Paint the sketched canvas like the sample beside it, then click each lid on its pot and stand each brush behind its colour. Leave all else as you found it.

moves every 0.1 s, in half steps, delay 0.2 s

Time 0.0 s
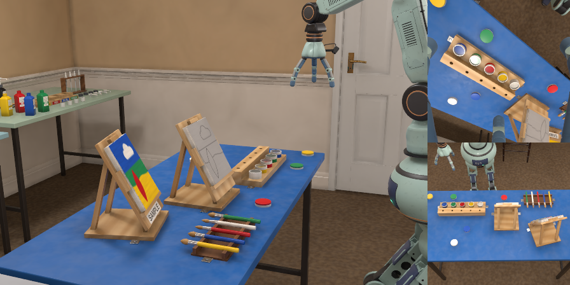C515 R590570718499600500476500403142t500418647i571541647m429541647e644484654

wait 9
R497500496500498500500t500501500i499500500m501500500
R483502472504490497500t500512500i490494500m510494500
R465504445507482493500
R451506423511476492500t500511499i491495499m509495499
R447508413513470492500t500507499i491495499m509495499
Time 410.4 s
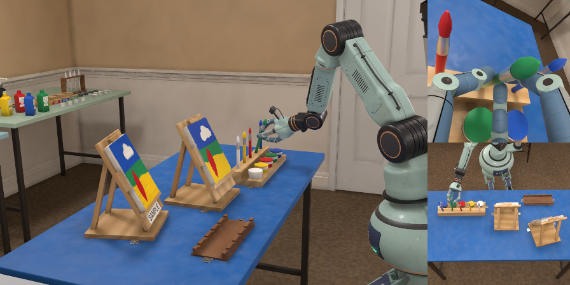C515 R544624735427542554560499580011t500486646i510507645m489508645e600526653

R490494510490494486500t500507497m499494499
R492496508492494488500i499497499m500494499
R492498506492494490500
R492498508492494490500
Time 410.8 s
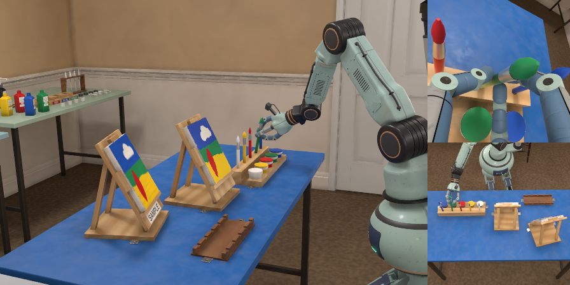C515 R543623737429552549556499583011t500485646i510507645m489508645e601525652

R492498508492494490500t500508496
R492498506492496490500
R492498506494496490500
R494498504494496490500
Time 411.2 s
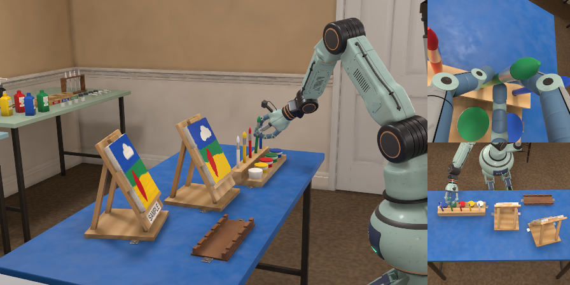C515 R541623739432560541552500585011t500486646i510507645m489508645e601525652

R496502504496496494500
R496504502498498496500
R498508502
R500508500
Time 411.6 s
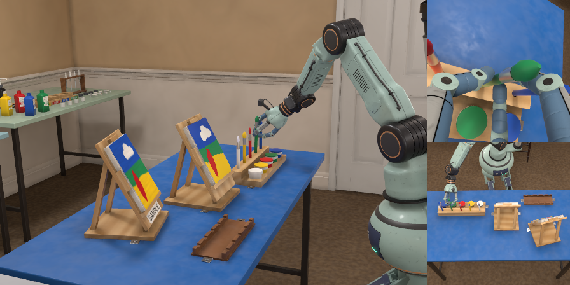C515 R540623739435566538550500587011t500486646i511507645m489508645e601526653

R500506500
hold
hold
hold
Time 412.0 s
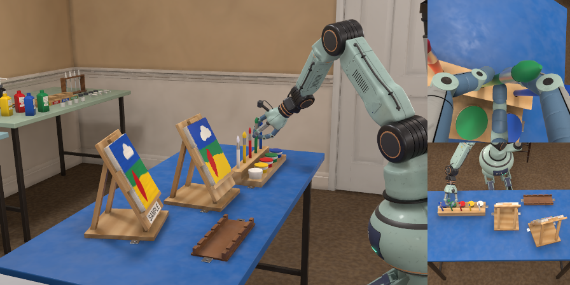C515 R540624740435566537550500587011t500486646i511507645m489508645e600527653

R500512500i500496499m500494499
R500524500
R500528500
R500526500t500506497i499498499m500496499
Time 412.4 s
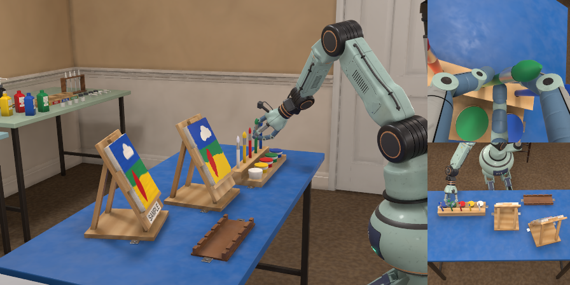C515 R540626740435566537550500587011t500486646i511506645m489508645e600527654

R500516498t500502499i499499500m500498500
Rt500499500i501501500m499501500
Rt500497500i503502500m497502500
R500500500t500495500i504503500m495503500
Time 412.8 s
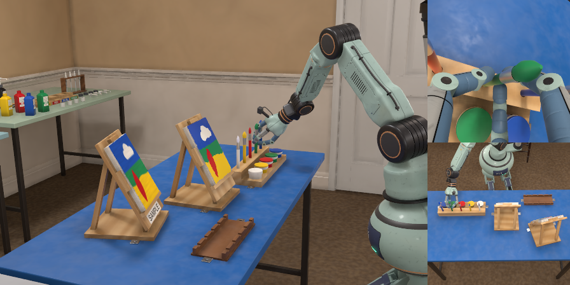C515 R540631740435566537550500587012t500485646i512506645m489508645e599529656

Rt500493500i506504500m493503501
Ri505503501m495501501
Ri504502501m496500501
Rm498500501
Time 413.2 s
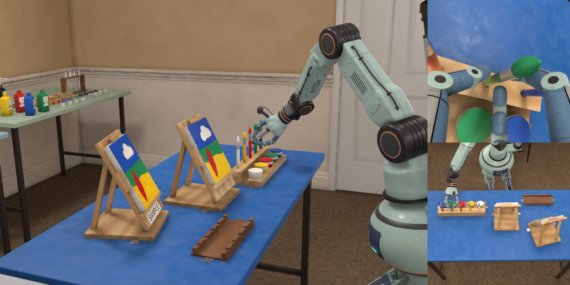C515 R540631739435566537550500587024t500479646i516509645m483511645e599529656

Rt500500501
hold
hold
hold
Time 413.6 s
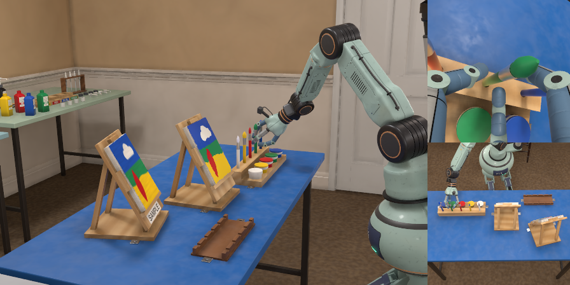C515 R540631739435566537550500587028t500477646i519511646m481511646e599529656

R502500500t500499499i501501500m499501500
R508498500t500497499i503502500m497502500
R516496499t500497500
R530490491
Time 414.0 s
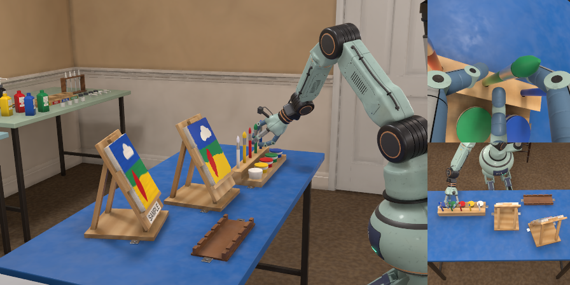C515 R540631739435566537550500587029t500477646i519511646m480512646e599529656

R539484481
R543478475
R547474472t500494500i506503500m495503500
R551466470t500482500i516509500m484509500
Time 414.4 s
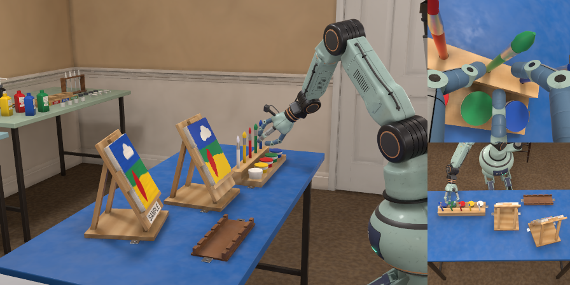C515 R547628737435566537550500587035t500474647i522513646m478513646e602526654

R557456468t500478500i520511500m481511500
R561452466
R559452466
R551458470
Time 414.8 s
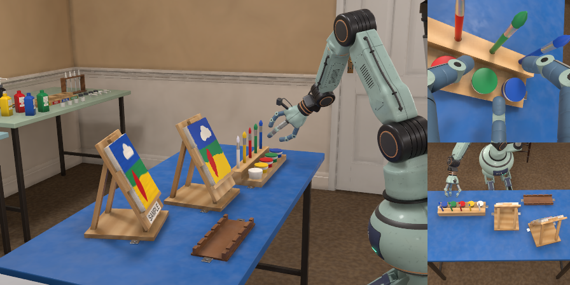C515 R559620730435566538550500587070t500456647i537521647m463521647e608519646

R541468477
R524482487
R508494496
hold
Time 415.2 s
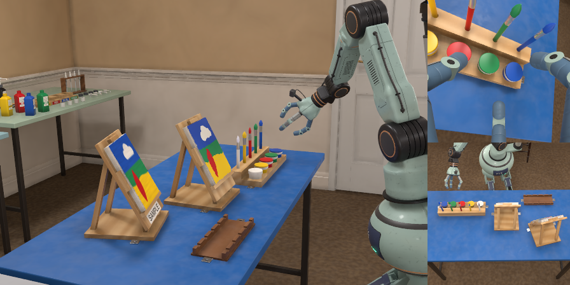C515 R569611724435566538550500587081t500452647i542524646m459524646e613512637

hold
hold
hold
hold
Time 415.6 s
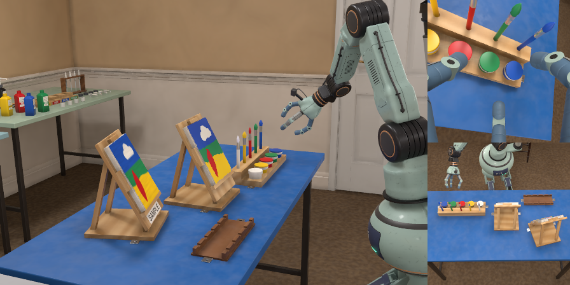C515 R569611724435566537550500587081t500452647i542524646m458524646e614512636

hold
hold
hold
hold
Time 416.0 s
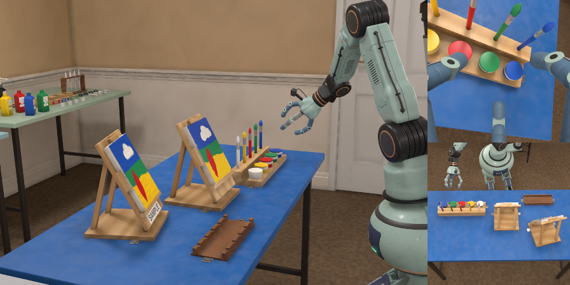C515 R569611724435566537550500587081t500452647i542524646m458524646e614512636

done
